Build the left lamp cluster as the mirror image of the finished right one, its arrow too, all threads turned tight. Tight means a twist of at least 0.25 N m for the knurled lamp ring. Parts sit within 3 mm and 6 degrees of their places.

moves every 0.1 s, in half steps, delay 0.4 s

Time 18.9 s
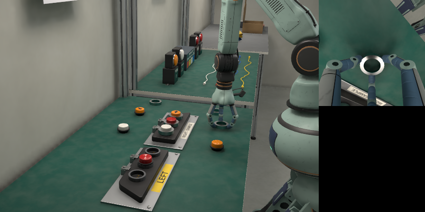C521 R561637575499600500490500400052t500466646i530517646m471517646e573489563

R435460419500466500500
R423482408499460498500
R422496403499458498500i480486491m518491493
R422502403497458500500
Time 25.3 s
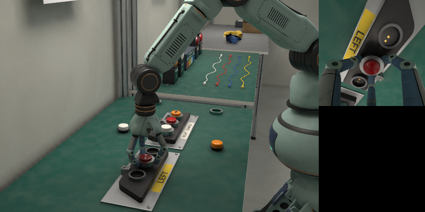C521 R490634485500600499415500553052t500466646i529517645m470516645e548511509

R497502497501608502500
R497502497501608502500
R499502498500608500500
R499502498500606500500
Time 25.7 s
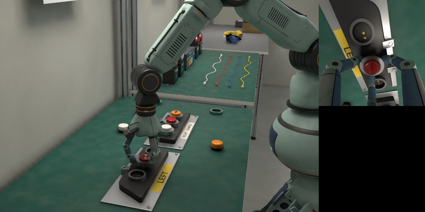C521 R490634485499600499468501595052t500467646i530517646m471517646e548511509

R499502498501594502500
R499502498501574502500
R499502498500546500500
hold
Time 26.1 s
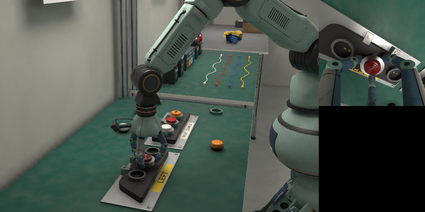C521 R490634485499600500546500589052t500467646i530517646m471517646e548511509

hold
hold
hold
R499500498t500508498i489492497m508495498
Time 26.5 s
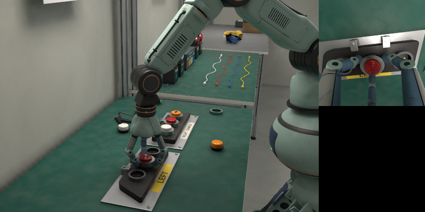C521 R490634485499600501580500559052t500467646i530517646m471517646e548511509

R499498498500494500500t500501500i499500500m501500500
R500494500500468500500t500498500i502501500m498501500
R500490500500438500500t500496500i503501500m497502500
R502488499500414500500
R503490500499398498500
R503496500499390498500t500499500m498501500
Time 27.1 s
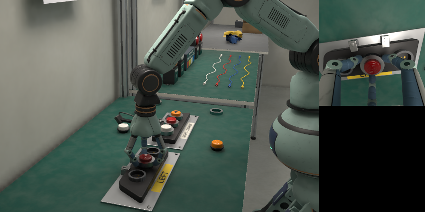C521 R490633485499600501578500563054t500466646i531518647m470518646e548511509

R500500500499390498500t500499500i500501500m498500500
R500500500499392498500
R500500500499392498500t500499500
R500500500500392500500i501501500
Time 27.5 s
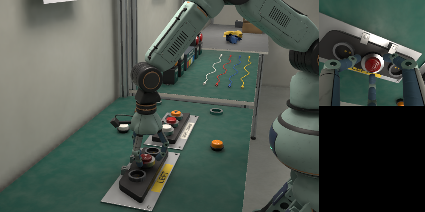C521 R490631485499600500522500598060t500462646i534518647m468520646e549509509

R500500500500392500500
R500500500499390498500
R498500501499390498500
R500500500500392500500
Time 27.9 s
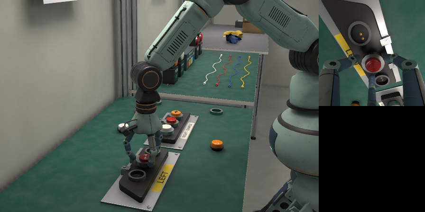C521 R490632485500600500436500577061t500461646i534519647m466519646e549509509

R500500500500392500500
R500500500500392500500
R500500500499392498500
R500500500499392498500
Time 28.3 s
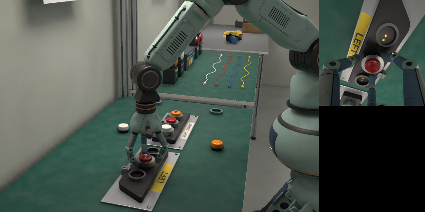C521 R490631485500600500401500516062t500461646i534520647m466519646e549510509

R500500500500392500500
R500500500500392500500
R500500500500390500500
R500500500500392500500
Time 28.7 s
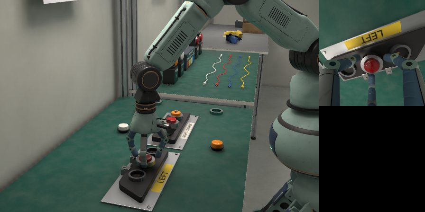C521 R490631485501600500421500439062t500461646i534520647m466519646e549510509

R500500500500392500500
R500500500500390500500
R500500500499390498500
R500500500499390498500
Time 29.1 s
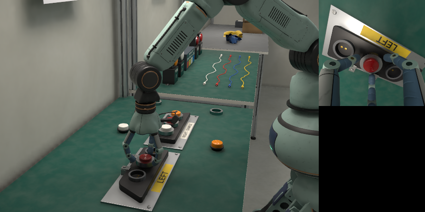C521 R490631485500600500489500401062t500461646i534520647m466519646e549510509

R500500500500392500500
R502502499498390501500
R502504499498392501500
R500506500500404500500
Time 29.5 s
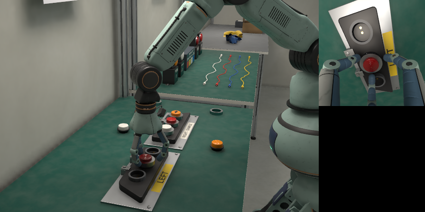C521 R490631485500600500565500424062t500461646i534520647m466519646e549510509

R498506501500422500500
R500506500500454500500
hold
hold
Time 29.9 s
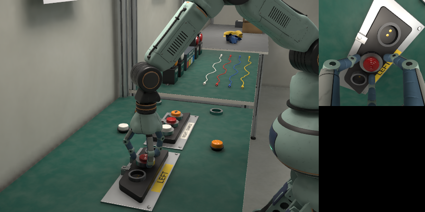C521 R490632485500600500600500501062t500461646i534520647m466519646e549510509

R500500500500500500500
hold
hold
Rt500504500i496498500m504498500
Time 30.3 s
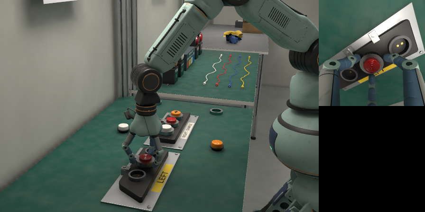C521 R490633485500600500598500521062t500461646i534520647m466519646e548510509

hold
Ri496498500
R500500500t500498500i496498500m503498500
Ri501500500m503498500
R500500500m503498500
Rt500506499i493496498m505497499
Rt500512497i485492495m512493496
Rt500516496i480489493m517490493
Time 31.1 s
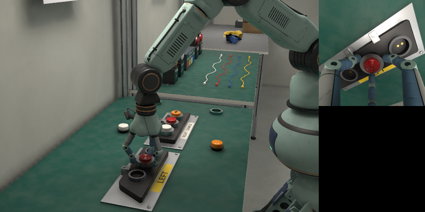C521 R490633485500600500598500521056t500462646i532518647m472516646e548510509

hold
R500500500500518500500
R500500500500548500500
R500500500500576500500
R500500500500594500500
R500500500500606500500
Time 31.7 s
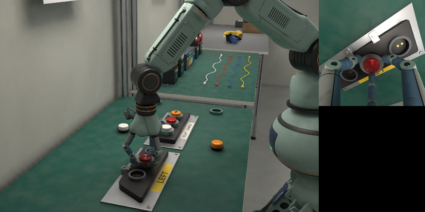C521 R490633485500600500599500517052t500464646i530518646m473516646e548510509

R501500502502608499500
R501502502502610499500
R503502500500610500500
R503500500500610500500
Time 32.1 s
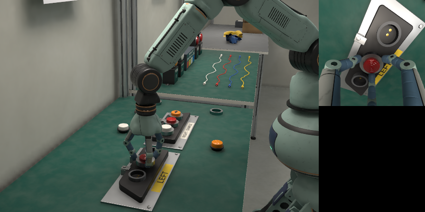C521 R490633485500600500588500453051t500464646i529517646m473516646e548510509

R504500502502610499500i484489494
R504502502502610499500
R504502502500610500500
R506502501500610500500
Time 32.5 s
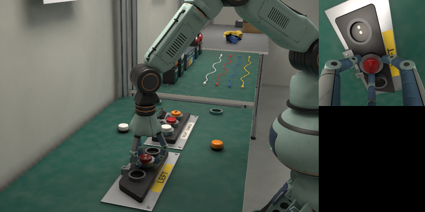C521 R490633485500600500526500403051t500464646i528517646m472515646e548510509

R506502501502608499500
R506502501500608497500i485489494m518492493
R506502498499608498500
R506502498500610500500
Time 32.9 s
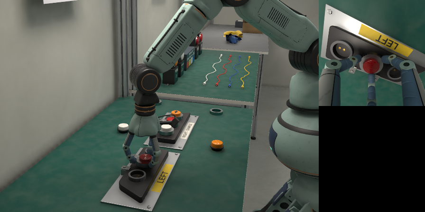C521 R489633485500600500447500415051t500465646i528518646m471516646e548511509

R506500498500608500500
R505502496500610500500
R505502496500610500500
R505502496500610500500
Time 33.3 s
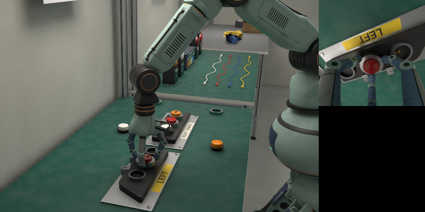C521 R490633485500600500401500489051t500465646i528518646m472517646e548511509

R503502495500608500500i485487494m518489493
R502502496500608500500
R502502496500610500500
R502502496500608500500
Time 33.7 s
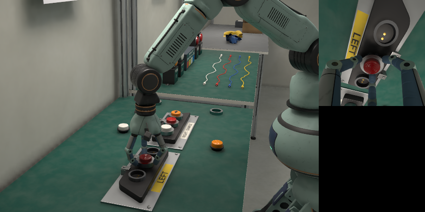C521 R490633485500600500418500558052t500466646i529519646m472518646e548510509

R502502496500610500500
R500502497500610500500
R500502497500610500500i482488493m516488493
R500502497500602500500
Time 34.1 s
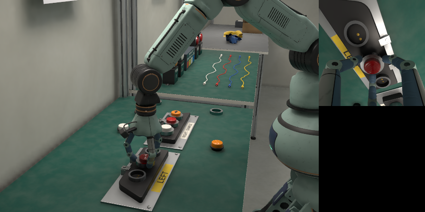C521 R490633485500600500495500600051t500466646i530518646m473518646e548511509

R500502497500588500500
R500502497500562500500
R499502498500530500500
Ri481490493m515489494
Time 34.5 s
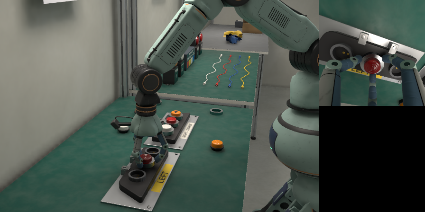C521 R490633485500600500566500575051t500466646i530518646m474517646e548511509

hold
hold
R500500500t500506498i490494497m508494497
R502498499500496500500t500499500i500499500m501500500
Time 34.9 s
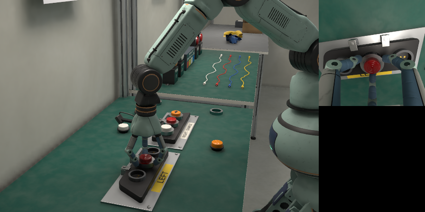C521 R490634485500600500580500559051t500466646i530518646m474517646e548511509

R502494499500470500500t500498500i502501500m498501500
R500490500500438500500t500497500i503502500m497502500
R500488500500412500500
R500492500500398500500t500499500
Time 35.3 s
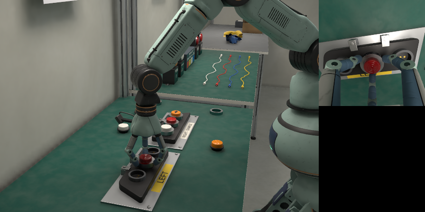C521 R490633485500600500578500563054t500464646i531519647m473517646e548510509

R500496500500392500500i501500500m497502500
R500500500499390498500t500499500m496501500
R500500500499392498500t500499501
R500500500500392500500m498500501
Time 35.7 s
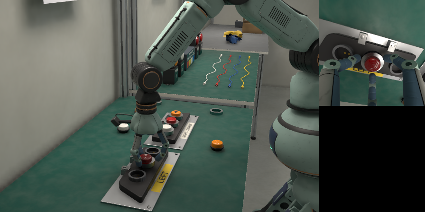C521 R490631485499600500522500598059t500462646i533520647m470519646e549509509

R500504500500390500500m499500501
R500510500500394500500
R500512500500406500500
R500512500500422500500
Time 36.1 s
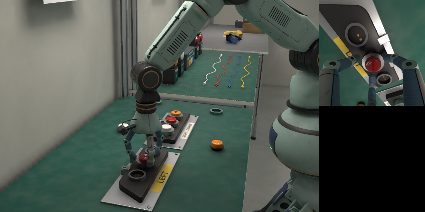C521 R490631485500600500453500588062t500461647i534520647m467520646e549509509

R500508500500454500500
R500506500
hold
hold
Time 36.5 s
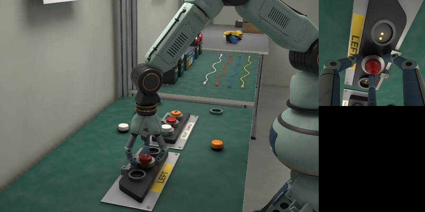C521 R490634485500600500407500537062t500461647i534520647m466520647e548510509

hold
Rt500505500i496497500m505497500
hold
Rt500506500
Rt500503500i499500500m501499500
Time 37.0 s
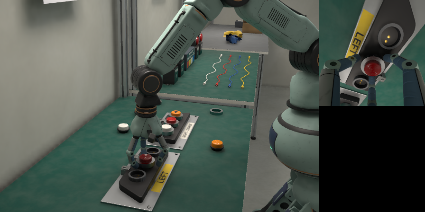C521 R490634485500600500405500531062t500461647i534520647m466520647e548511509

Rt500507498i491495497m510494497
Rt500516494i477487491m523486490
Rt500526488i466480482m535480481
Rt500526488i466480481m536480480
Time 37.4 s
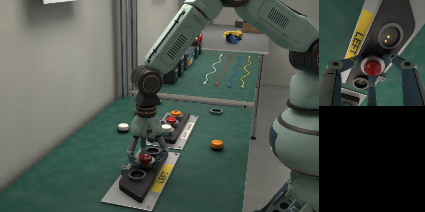C521 R490634485500600500405500531054t500468646i531518646m468518647e548511509

R500498500500514500500
R500498500500540500500m535481481
R500498500500564500500t500524489
R500498500500582500500
R500498500500590500500
R502498499500592500500
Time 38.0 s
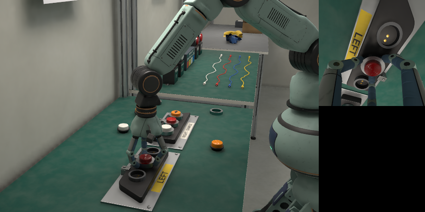C521 R490635485500600500413500549051t500469645i531517646m470518646e548511509

R503498500500592500500t500525489i465482481
R503498500500594500500
R503498500500586500500i464483482m532480482
R503498500500576500500
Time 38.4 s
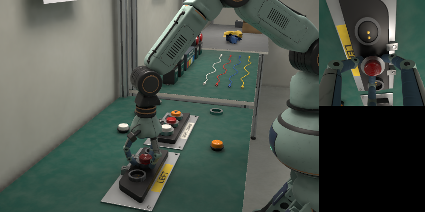C521 R490635485500600500462500592051t500469646i531516646m471518646e548511509

R504498502502560499500
R504498502502540499500
R504498502500528500500i463484481
R504498502499524498500
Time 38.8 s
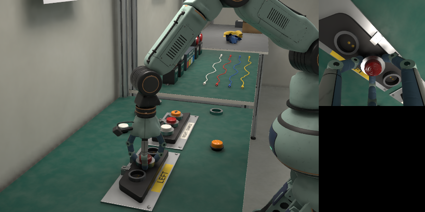C521 R490635485499600500516500599051t500469646i532516646m471518646e548511509

R504498502499524498500
R504498502500524500500
R504498502502520499500i462486481m530478482
R504498502502514499500
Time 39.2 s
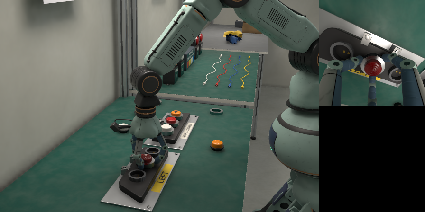C521 R490635485500600500540500592051t500469646i532515646m472518646e548511509

R504498502500510500500
R504498502500510500500
R506498501499510498500
R506498501499508498500
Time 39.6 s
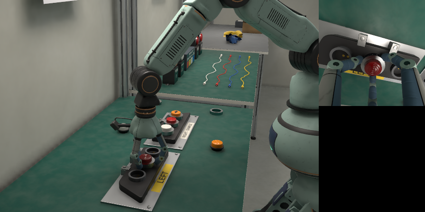C521 R490635485500600500552500585051t500469646i532515646m472518646e548511509

R504498502502508499500
R506498501502508499500
R506498501500508500500
R506498501500508500500i461487481
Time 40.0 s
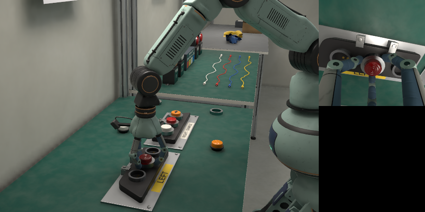C521 R490635485500600500558501582051t500468646i532516646m472517646e548511509

R506498501499508498500
R506498501499510498500
R506498501502510499500
R506498501502508499500m529478483
